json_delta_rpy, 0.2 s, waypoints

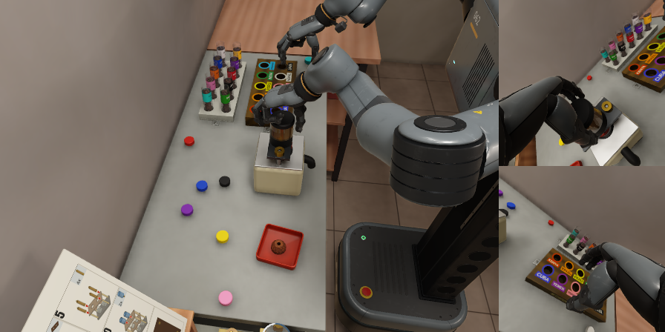R 490 -260 996, 1 0 -100, 100 -1 1, 73, tips 17 2 123, 28 91 125, 6 91 125, -13 40 67. L 513 46 1017, -1 1 -100, -98 22 1, 75, tips 17 -1 123, 28 -92 125, 6 -92 125, -13 -40 66. Base. Camera 472 717 1642, 12 -64 -76, -99 -16 -2

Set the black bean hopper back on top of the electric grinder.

{"right": {"position": {"x": -0.2, "y": -0.1, "z": 0.0}, "thumb": {"thumb_x": 0.4, "thumb_y": -0.1, "thumb_z": 0.0}, "index": {"index_x": 0.0, "index_y": 0.6, "index_z": -0.1}, "middle": {"middle_x": 0.0, "middle_y": 0.5, "middle_z": 0.0}, "ring": {"ring_x": -0.2, "ring_y": 0.0, "ring_z": 0.1}}, "left": {"position": {"x": -2.0, "y": 1.7, "z": 30.7}, "thumb": {"thumb_x": -0.1, "thumb_y": -0.4, "thumb_z": 0.0}, "index": {"index_x": -0.3, "index_y": 0.3, "index_z": -0.2}, "middle": {"middle_x": 0.0, "middle_y": -0.4, "middle_z": 0.0}, "ring": {"ring_x": 0.0, "ring_y": 0.0, "ring_z": 1.4}}}
